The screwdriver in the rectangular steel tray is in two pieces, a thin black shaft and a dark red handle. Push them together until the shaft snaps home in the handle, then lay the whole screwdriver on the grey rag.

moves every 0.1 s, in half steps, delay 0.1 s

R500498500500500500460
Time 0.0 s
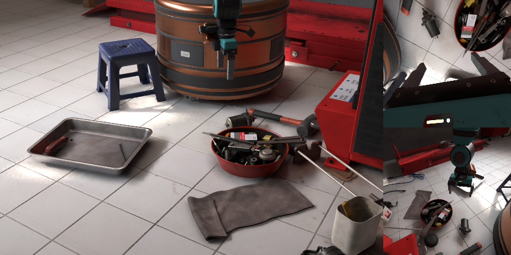C529 R527643611500600500522500402110

R490502501500498500460
R476506500498496500460
R449516497494490501460
R418526494490486501474
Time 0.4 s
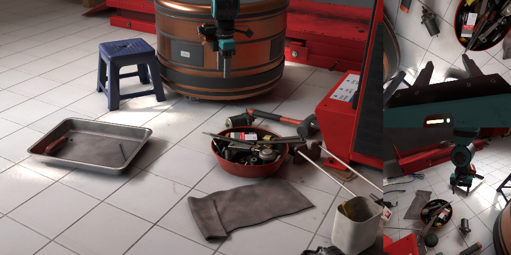C529 R525644611500600500523500403060

R402534492488482502500
R396534491488482504500
R398534491487482506500
R396532491487482510500
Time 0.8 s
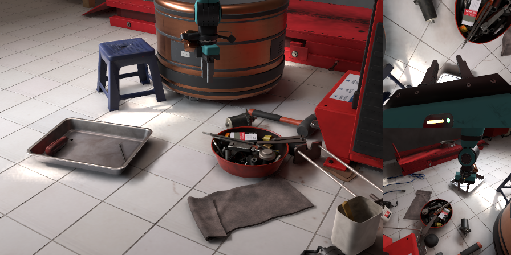C529 R509650610500600494532494406044

R392532494486482516500
R388534494487482520500
R378538494489480522500
R370542493489478524500
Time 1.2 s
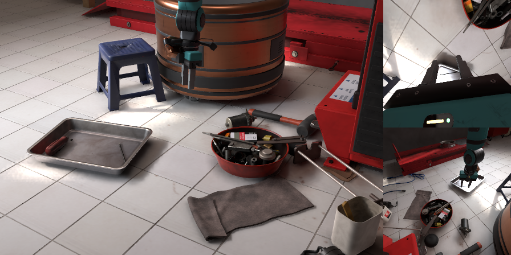C529 R492656608493599486543490410044

R363544492489478522500
R363544490489478522500
R363544488489478520500
R363544490488476518500
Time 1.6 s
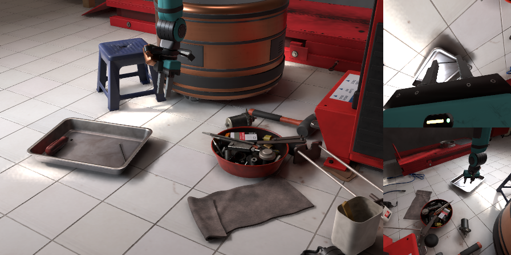C529 R472662607485597480554491416044

R363544490488476518500
R363544490486476516500
R363544490486476516500
R363542488486476516500
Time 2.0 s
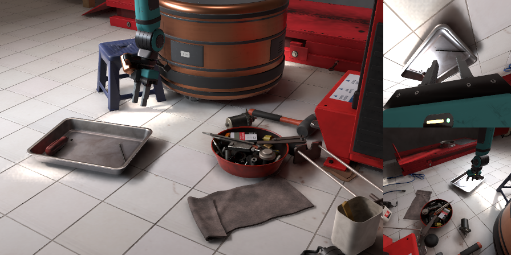C529 R447671605479593470567491426044

R365542490486476516500
R365542490486476516500
R365542490486476516500
R365542490488478516500
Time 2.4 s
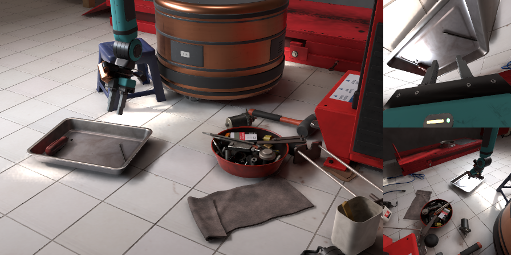C529 R427678603477589462576492435044

R365542490488478514500
R367542489488476514500
R365542490486476514500
R367540489486476516500
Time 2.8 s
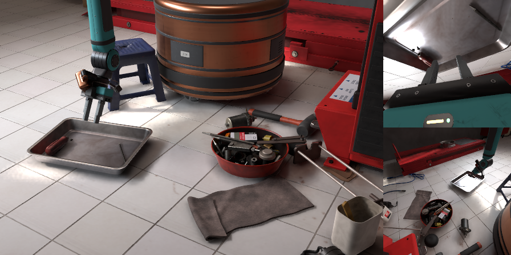C529 R402686601476584451585495448044

R373540490486478516500
R386534493488480514500
R410526495492484511500
R437518497493490507500
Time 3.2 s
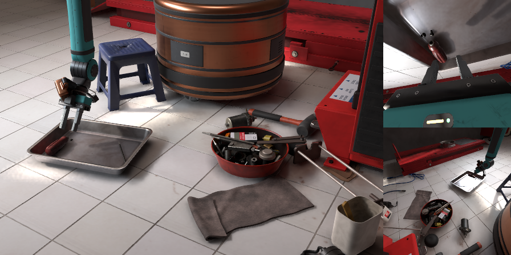C529 R382693599476578443592498460044

R465506497497494505500
hold
R496498499
hold
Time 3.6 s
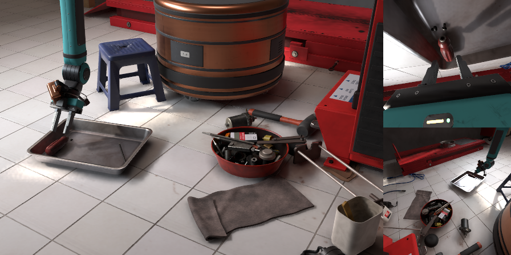C529 R376695599477577440593500463044

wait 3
R502494500
hold
R502492500
hold
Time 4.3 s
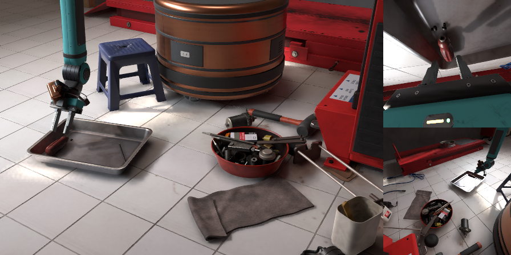C529 R376695599476577440593500463044

hold
hold
R496514488
R493530477500502500500
R489550467
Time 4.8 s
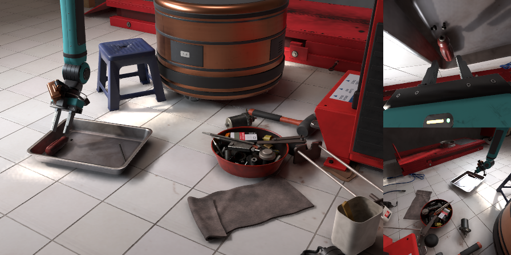C529 R376695599476577440593500463044

R487556466498502500500
R490550475
R493536483
R497520492
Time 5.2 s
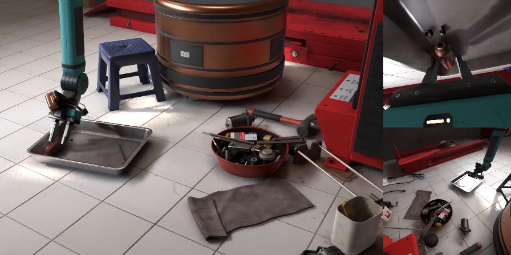C529 R374704593476577440593500462044

hold
hold
hold
hold
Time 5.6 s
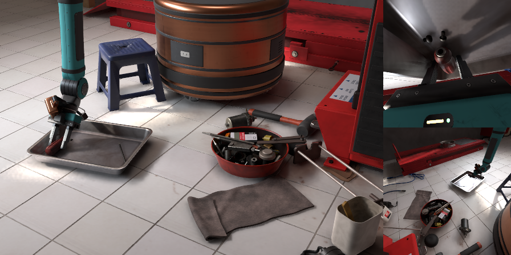C529 R374707592476576440593500462044

R500496500500500500460
R500496500500500500460
R500496500500500500463
hold
R502492500504500499500
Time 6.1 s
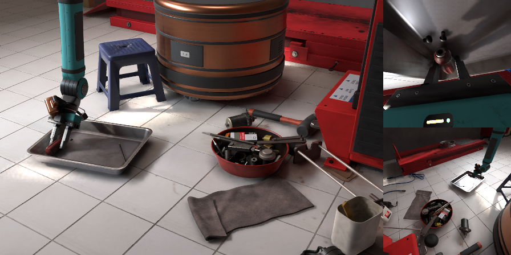C529 R374707592476576440593500462036

R502482500508498499500
R502466500518498497500
R502450500527496494500
R508442497540496494500
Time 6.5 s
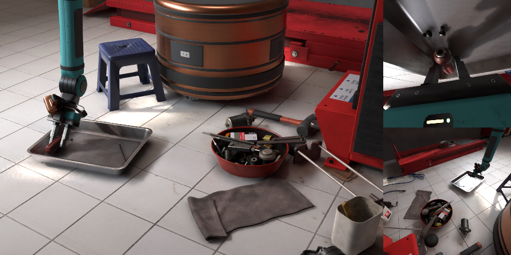C529 R374704592477580445593501463036

R511448494546496497500
R518458487550496499500
R526470484552494496500
R530478481552494494500
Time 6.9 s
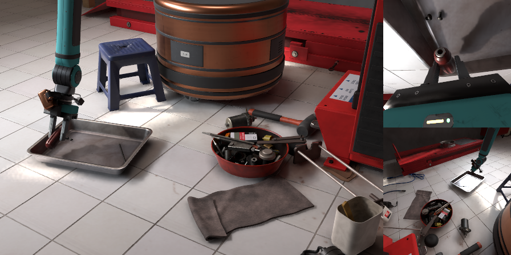C529 R376697591480592466594508467036

R531480479551494490500
R535482479551494486500
R541482478548492483500
R539480478548492481500
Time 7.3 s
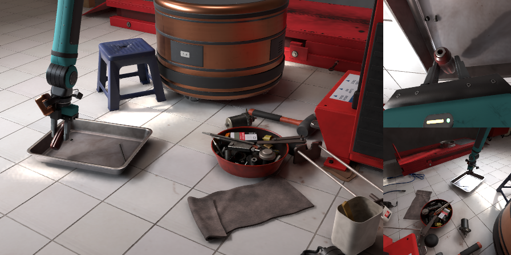C529 R381694588486599494596512473036

R537480478546490481500
R535480479546492481500
R533482479548492485500
R533482479549492487500
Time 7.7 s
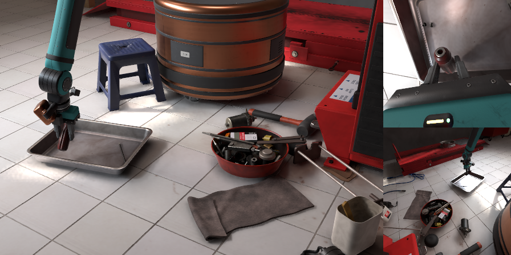C529 R387692584496598520598508481036

R533482477549492489500
R533488479549492489500
R533496477549492491500
R533504479549492491500
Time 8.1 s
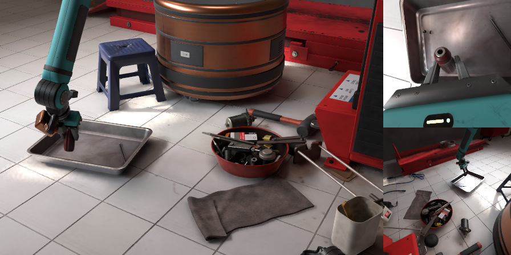C529 R392690580501589546599505487036

R533510477549492491500
R533516479547492489500
R531520479543492490500
R526522484535494493500
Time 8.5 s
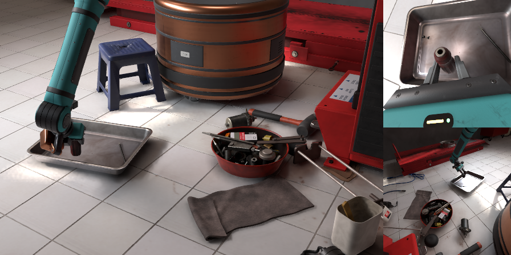C529 R398692576503573569600502493036

R517522489526496496500
R509520495
R506516497
R502510500502500500500
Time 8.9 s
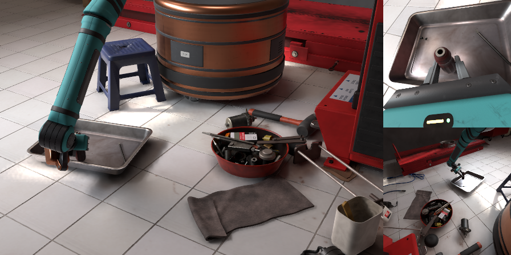C529 R400696575503562578600500495036

hold
R500502502
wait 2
R500496500500500500500
hold
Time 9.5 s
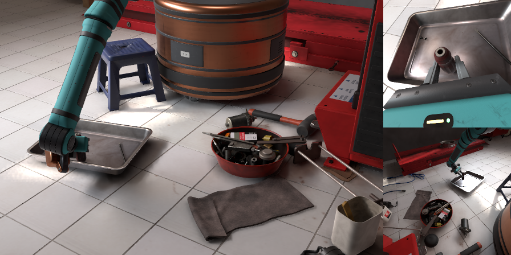C529 R401697574503561579600501495036

hold
hold
hold
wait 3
R500496500500500500520
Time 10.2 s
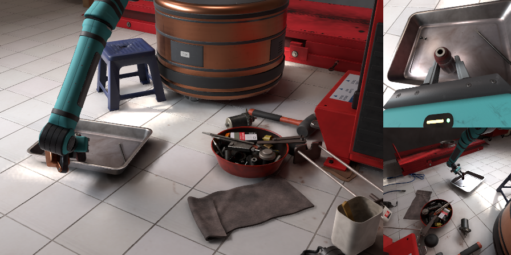C529 R401697574503561579600500495036

hold
hold
hold
R500494498
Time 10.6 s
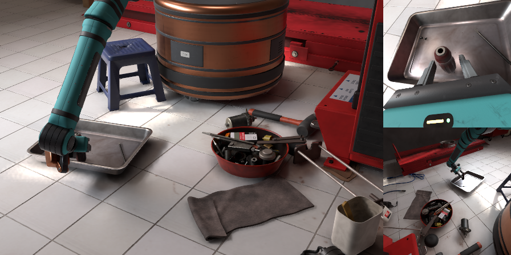C529 R401697574503561579600500495056

R500486486498498498500
R500474472494498499500
R501452455490496499500
R502434447484494498500
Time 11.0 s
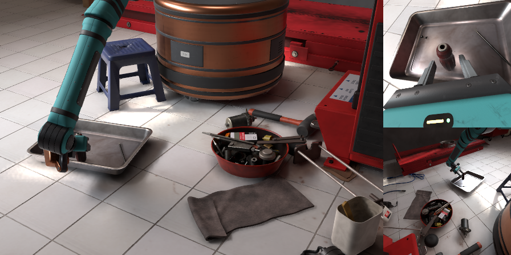C529 R400695571503562578600500496056

R507416454473490496500
R516410471465486495500
R531414491459484494500
R550428507455482495500
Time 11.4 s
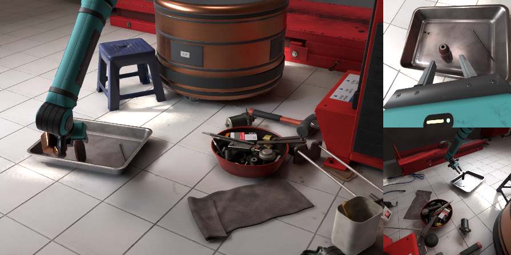C529 R402682565500573568600498502056

R574452519453482495500
R595472530453482495500
R611488538452482493500
R615502540454484493500
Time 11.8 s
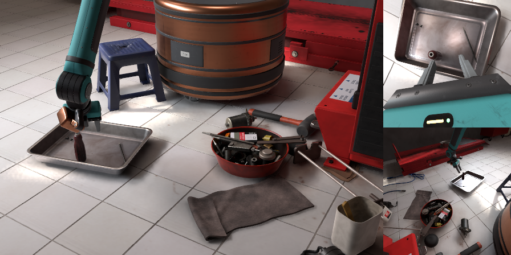C529 R414675568496588546599497514056

R608524535456484492500
R593548529459484494500
R572576522463486493500
R553592514467488495500
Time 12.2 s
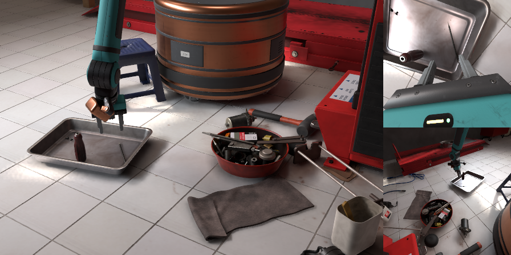C529 R431680573496597523597498524056

R538586509475490496500
R525564504482494499500
R512534502
R506514501494498499500
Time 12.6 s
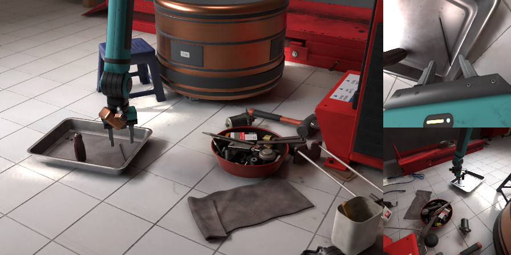C529 R437694575498600509596500529056

hold
hold
hold
R500498500500500500460
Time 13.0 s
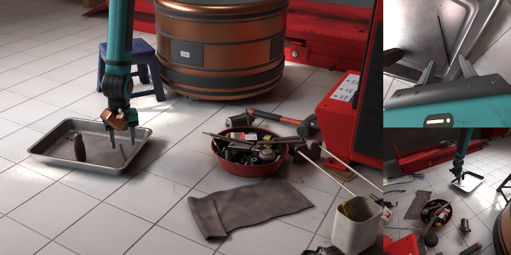C529 R438695575498600508595500530056

R500498500500500500460
R500496500500500500462
hold
R500496502
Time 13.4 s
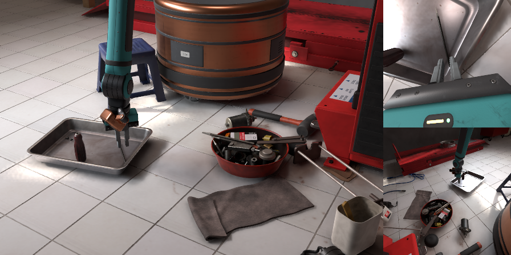C529 R438695575498600508595499530015

R500506502
R500518500
R498536500500502502500
R498552498
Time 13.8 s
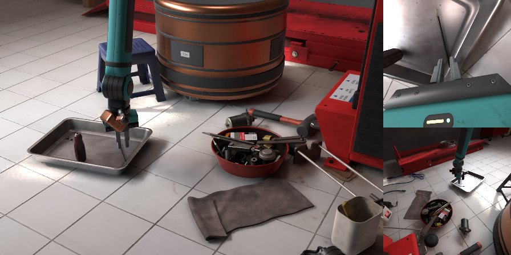C529 R438697575498600508595499530015

R498558498
R498554498
R500540500
R500526500
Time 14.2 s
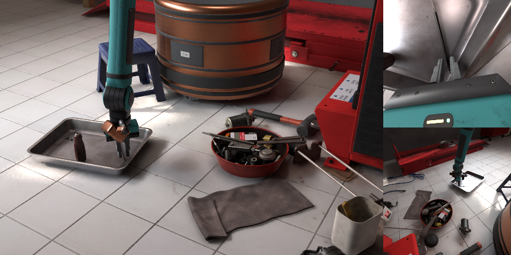C529 R438705575498600508596500529015

hold
R500504500
hold
hold
R500500500500500500485
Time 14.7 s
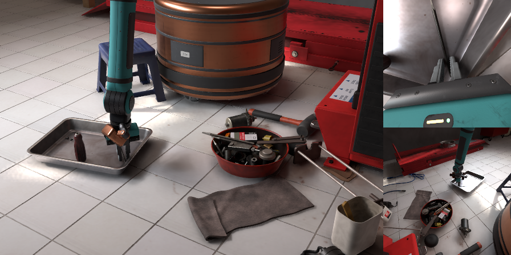C529 R437709575498600508596500529015

hold
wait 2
R500496500
R500482500495500497500
R502462502491498493500
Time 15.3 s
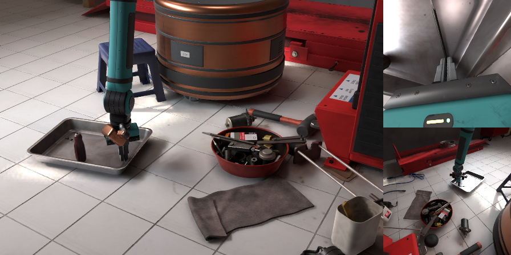C529 R438709575498600508596500529004

R502434502484496490500
R502414502478496487500
R498404500476494487500
R493400497474494486500
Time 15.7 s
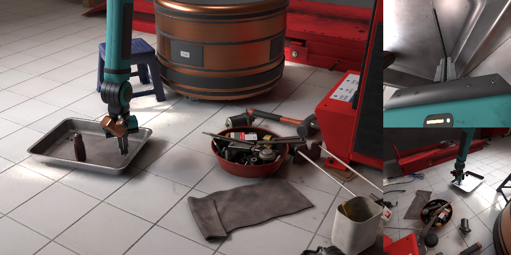C529 R438703575501600502595498531004

R489404496476492485500
R485412494475492481500
R483420492473492480500
R483424492467492479500
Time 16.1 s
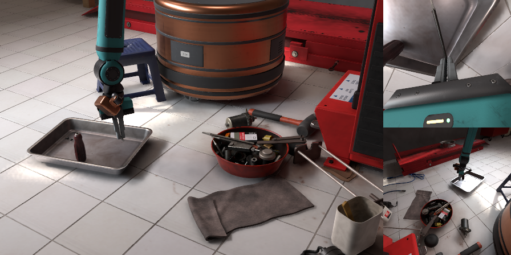C529 R437686574511599487593494535004

R478422491463492479500
R475418492457492480500
R473416494454490478500
R469414496454490478500
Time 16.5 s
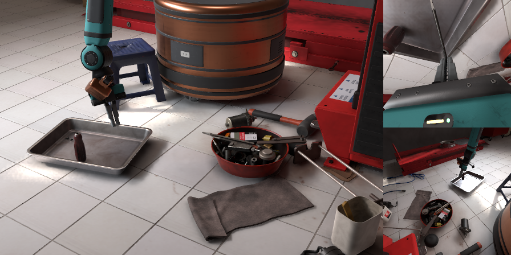C529 R433673573524592469591490541004

R467416499454490476500
R465424499456490476500
R462432500458490476500
R458446500458490478500
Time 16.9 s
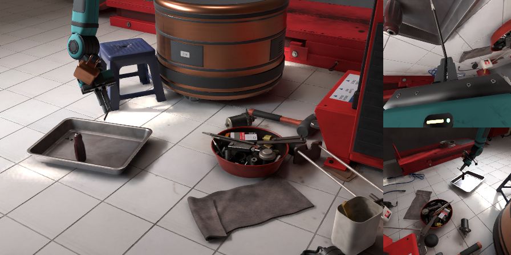C529 R429662573535580451587490548004

R453456499460490478500
R449466497458490478500
R447474500460490476500
R445478500458490476500
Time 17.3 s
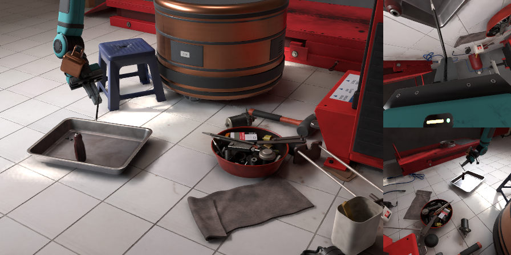C529 R421652572549559436583492556004

R443480500458490476500
R443484500458490478500
R444488502460490478500
R446494504462492477500
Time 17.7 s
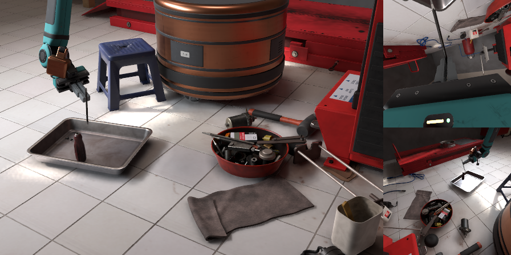C529 R413650572559538428579494561004

R450498503465492479500
R460502504471494484500
R472502504480496489500
R484500502489498494500
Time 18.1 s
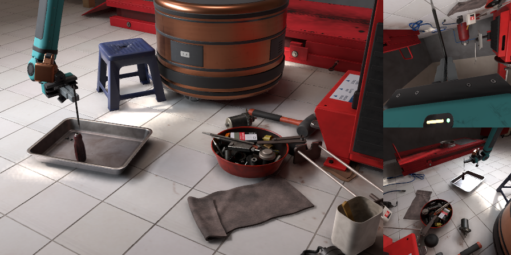C529 R403649573566513426575498567004

hold
hold
hold
R502500498
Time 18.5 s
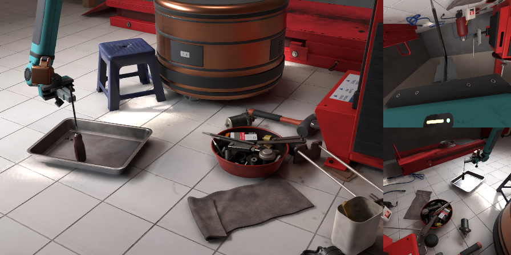C529 R401650573567508426574500567004

R501502494
R501504494
R501506496
R500510500
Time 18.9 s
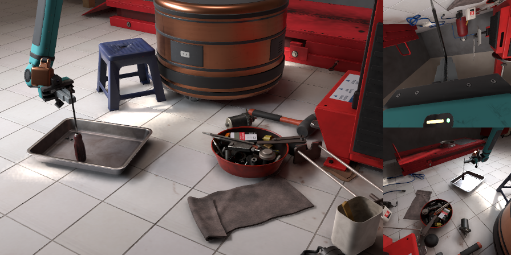C529 R401650572567508426574499567004

R500512500
R500512502
R500510502
R500506502
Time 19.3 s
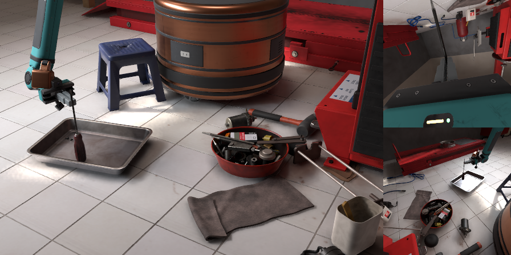C529 R401653572567508426574500567004

hold
hold
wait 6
R500510502
R498524502
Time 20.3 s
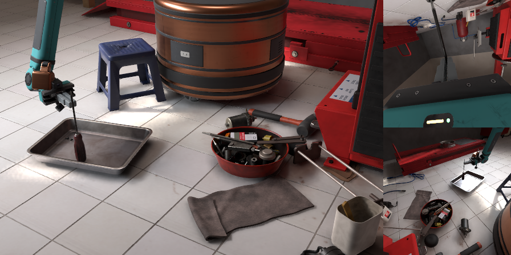C529 R401654572567508426574499567004

R498546502
R498560502
R500570502
R502572502
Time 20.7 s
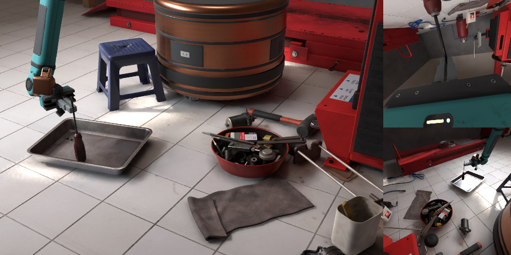C529 R401660572567508426574499567004

R502562500
R500550500
R500538502
R500526502
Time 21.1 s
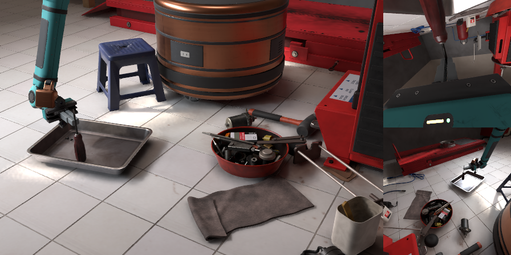C529 R401671572567507426574499567004

R500518502
R500510500
R500508500
hold
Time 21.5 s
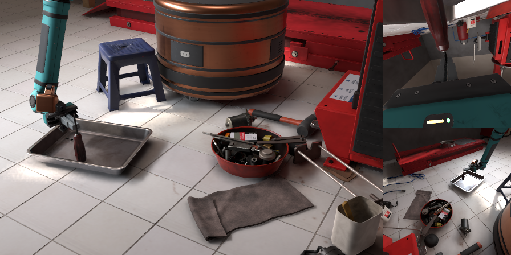C529 R401675572567507426574500567004

R502502500
R502496502
R502484502
R502474500
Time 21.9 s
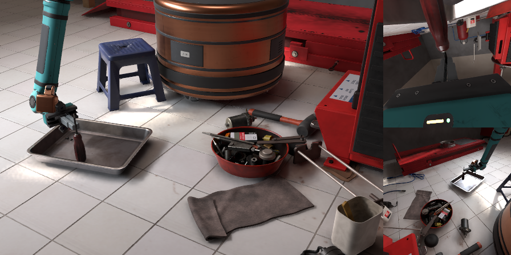C529 R401675572567506426574499567004

R500468500
R500470500
hold
R500488500
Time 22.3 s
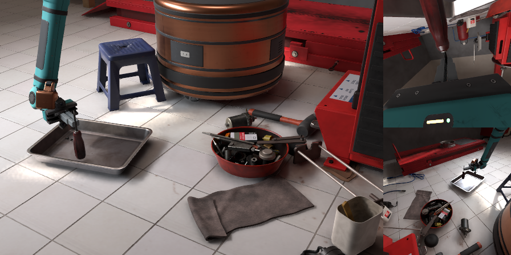C529 R401672572567508426574499567004

hold
hold
hold
R512486496501498504500
R527476490503496508500
